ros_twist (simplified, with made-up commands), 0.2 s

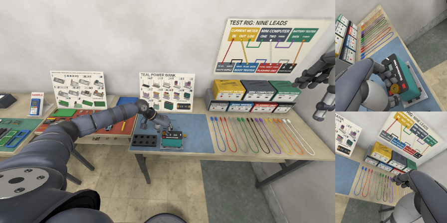R 444 -192 560, 0 0 -100, 100 0 0, 96, tips 15 -12 123, 21 106 124, 4 106 125, -13 107 122, -28 104 102. L 526 199 124, 0 0 -100, -37 93 1, 22, tips 15 -28 124, 24 -65 125, 7 -66 125, -10 -43 56, -22 -42 51. Base. Camera 126 28 741, 66 24 -71, 34 -94 0

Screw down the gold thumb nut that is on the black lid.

right_twist: {linear: {x: 0.000, y: 0.000, z: 0.000}, angular: {x: 0.00, y: 0.00, z: 0.00}}
right_gripper: {position: 0.096}
right_thumb: {thumb_x: 0.000, thumb_y: 0.000, thumb_z: 0.000}
right_index: {index_x: 0.000, index_y: 0.000, index_z: 0.000}
right_middle: {middle_x: 0.000, middle_y: 0.000, middle_z: 0.000}
right_ring: {ring_x: 0.000, ring_y: 0.000, ring_z: 0.000}
right_little: {little_x: 0.000, little_y: 0.000, little_z: 0.000}
left_twist: {linear: {x: -0.006, y: -0.006, z: 0.002}, angular: {x: 0.03, y: 0.02, z: 1.61}}
left_gripper: {position: 0.023}
left_thumb: {thumb_x: 0.000, thumb_y: 0.000, thumb_z: 0.000}
left_index: {index_x: 0.000, index_y: 0.000, index_z: 0.000}
left_middle: {middle_x: 0.000, middle_y: 0.000, middle_z: 0.000}
left_ring: {ring_x: 0.000, ring_y: 0.000, ring_z: 0.000}
left_little: {little_x: 0.000, little_y: 0.000, little_z: 0.000}
cmd_vel: {linear: {x: 0.000, y: 0.000}, angular: {z: 0.00}}
